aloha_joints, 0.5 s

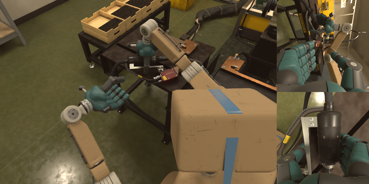R joints 55 51 70 41 -110 48, 672 -511 40, 17 -6 -98, 63 -76 15, 107, tips 0 -68 181, 43 64 184, 14 64 184, -14 65 184, -43 64 184. L joints 54 -5 85 75 -85 123, 579 -191 161, -9 -98 -18, -10 -17 98, 55, tips 0 42 181, 43 -39 183, 14 -39 183, -14 -39 183, -43 -39 183. Torso joints 244. Camera 95 208 856, 43 -47 -77, -78 -63 -5
[0.947, -0.087, 1.483, 1.301, -1.491, 2.150, 0.35, 0.000, 0.042, 0.181, 0.043, -0.039, 0.183, 0.014, -0.039, 0.183, -0.014, -0.039, 0.183, -0.043, -0.039, 0.183, 0.962, 0.886, 1.224, 0.722, -1.914, 0.840, 0.68, 0.000, -0.068, 0.181, 0.043, 0.064, 0.184, 0.014, 0.064, 0.184, -0.014, 0.065, 0.184, -0.043, 0.064, 0.184, 0.244]

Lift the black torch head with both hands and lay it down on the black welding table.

[0.946, -0.086, 1.484, 1.302, -1.491, 2.150, 0.35, 0.000, 0.042, 0.181, 0.043, -0.039, 0.184, 0.014, -0.039, 0.184, -0.014, -0.039, 0.184, -0.043, -0.039, 0.184, 1.026, 0.869, 1.113, 0.717, -1.939, 1.001, 0.59, 0.000, -0.038, 0.180, 0.043, 0.053, 0.184, 0.014, 0.053, 0.184, -0.014, 0.053, 0.184, -0.043, 0.053, 0.184, 0.244]
